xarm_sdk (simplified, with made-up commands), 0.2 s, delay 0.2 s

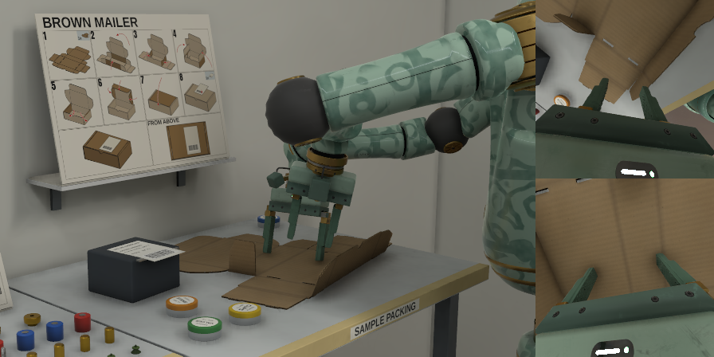R 543 -63 817, 0 26 -97, 100 0 0, 104. L 430 105 901, 20 0 -98, -93 -33 -19, 56. Base. Camera -176 1432 1280, 45 -87 -19, -89 -46 1
right.set_servo_cartesian([543.5, -63.2, 816.8, 179.9, -15.0, 90.1])
right.set_gripper_position(805)
left.set_servo_cartesian([429.9, 104.8, 900.9, -169.2, -3.9, -71.4])
left.set_gripper_position(431)
base.move(0.0, 0.0, 0.0)

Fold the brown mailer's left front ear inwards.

right.set_servo_cartesian([541.5, -63.6, 805.3, 179.4, -14.8, 90.3])
right.set_gripper_position(811)
left.set_servo_cartesian([356.4, 109.9, 883.6, -167.7, 0.3, -91.1])
left.set_gripper_position(493)
